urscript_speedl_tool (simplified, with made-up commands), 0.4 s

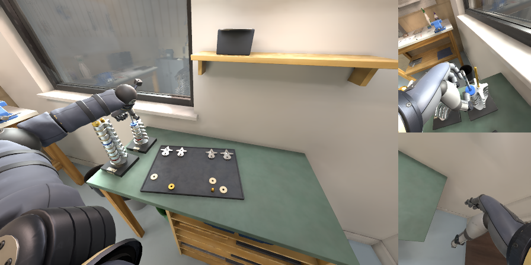R 545 280 132, 0 100 0, 51 0 86, 96, tips 15 -12 123, 21 106 124, 4 106 125, -13 107 122, -28 104 102. L -357 350 602, 6 92 38, 96 4 -26, 25, tips 16 -19 107, 16 -75 107, 6 -43 74, -10 -41 64, -22 -39 59. Base. Head 30 36. Camera 559, 0 59 81, 100 0 0

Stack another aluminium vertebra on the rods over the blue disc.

right: speedl(in_tool([0.000, 0.000, 0.000, 0.00, 0.00, 0.00]), a=5)
right: rq_move(0)
right: set_thumb([0.000, 0.000, 0.000])
right: set_index([0.000, 0.000, 0.000])
right: set_middle([0.000, 0.000, 0.000])
right: set_ring([0.000, 0.000, 0.000])
right: set_little([0.000, 0.000, 0.000])
left: speedl(in_tool([-0.004, 0.054, -0.117, 0.00, 0.00, 0.00]), a=5)
left: rq_move(172)
left: set_thumb([-0.002, 0.010, 0.002])
left: set_index([-0.002, -0.010, 0.003])
left: set_middle([0.000, 0.000, 0.000])
left: set_ring([0.000, 0.003, 0.006])
left: set_little([0.000, 0.000, 0.000])
set_base([0.000, 0.000, 0.000])
set_head([0.00, 0.00])
